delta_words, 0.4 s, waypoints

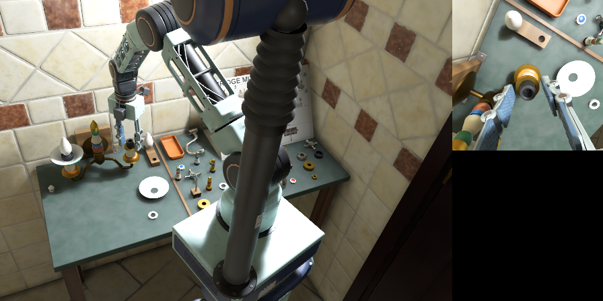R -242 909 1023, 0 100 0, 94 0 -35, 48. Base. Camera 1049, 6 67 74, 100 -9 0

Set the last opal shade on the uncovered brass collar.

R right 5 up 25 near 5 tipaway 0 B500500500
